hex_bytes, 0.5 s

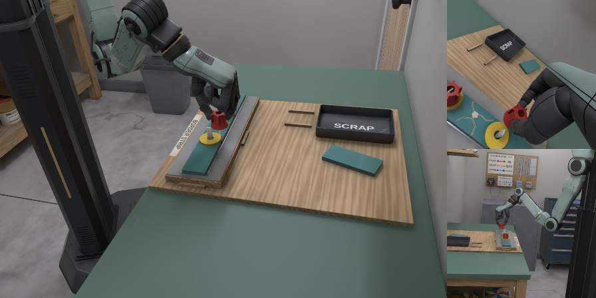R -43 434 763, 0 100 1, 98 0 -18, 9, tips 20 37 148, 21 76 149, 8 54 76, -14 52 67. Camera 555, -4 57 82, 100 7 0

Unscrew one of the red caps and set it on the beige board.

7DCA388E87EB7FAC16FFF800800800800800800800800800800800800
